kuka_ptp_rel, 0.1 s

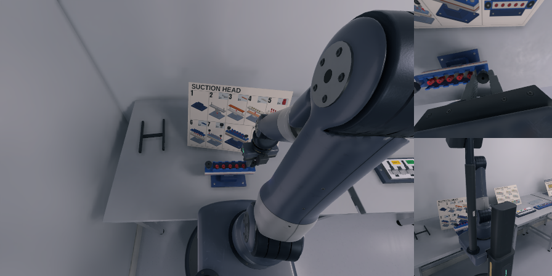R joints 8 17 128 0 35 -14, 306 -36 128, 0 0 -100, 10 -99 0, 27. Torso joints 590. Base. Head -2 56. Camera 11 151 744, 56 -2 -83, -3 -100 0

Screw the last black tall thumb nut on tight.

PTP_REL {A1 0.00, A2 0.03, A3 -0.03, A4 -0.03, A5 0.02, A6 11.43}
GRIP(16.7)
